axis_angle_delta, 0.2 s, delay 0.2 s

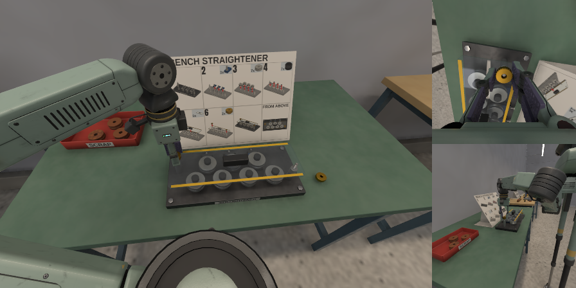R 551 68 104, 0 0 -100, 99 14 0, 30. Base. Head -7 49. Camera 234 -9 497, 66 -8 -75, -12 -99 0

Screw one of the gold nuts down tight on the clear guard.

position: 0.0 0.0 0.0; rotation: 0.00 0.00 -1.00 40.8; gripper: 1.8
base: 0.0 0.0 0.0
